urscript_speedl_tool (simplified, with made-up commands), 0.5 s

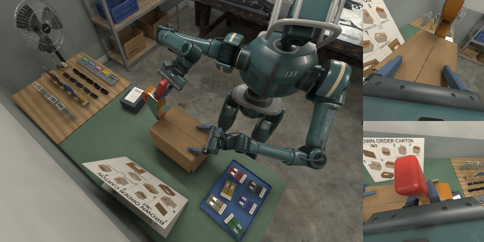R -110 565 472, -64 67 -39, -73 -35 60, 22. L 39 743 365, -85 41 34, 37 0 93, 105. Base. Camera 1830, -3 85 52, 100 3 0

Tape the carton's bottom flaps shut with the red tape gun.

right: speedl(in_tool([0.024, -0.051, -0.023, -0.19, 0.00, -0.20]), a=5)
right: rq_move(251)
left: speedl(in_tool([0.000, 0.000, 0.000, 0.00, 0.00, 0.00]), a=5)
left: rq_move(12)
set_base([0.000, 0.000, 0.000])
